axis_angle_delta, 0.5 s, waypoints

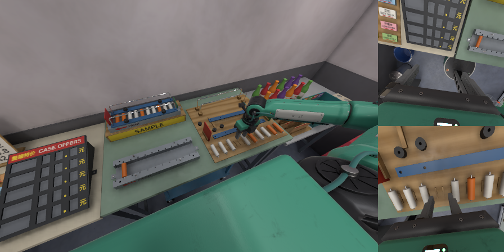R 393 -445 911, 0 1 -100, 0 -100 -1, 36. L 352 412 1173, 0 0 -100, 0 -100 0, 110. Base. Head -22 50. Camera 124 -29 1476, 60 -24 -77, -37 -93 0

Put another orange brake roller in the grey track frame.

right position: -0.8 -9.5 -1.2; rotation: -0.91 -0.35 -0.22 0.1
base: 0.0 0.0 0.0
head: 0.1 0.0
